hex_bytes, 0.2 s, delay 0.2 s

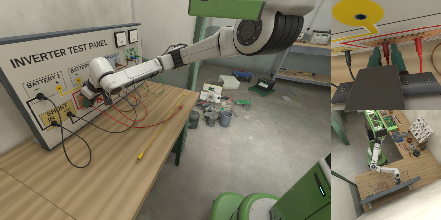R -345 394 597, -52 82 24, 41 -1 91, 24. Base. Camera 518, 3 57 82, 100 -5 0

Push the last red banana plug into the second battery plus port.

80B8326857BD7FE85DBE6800800800
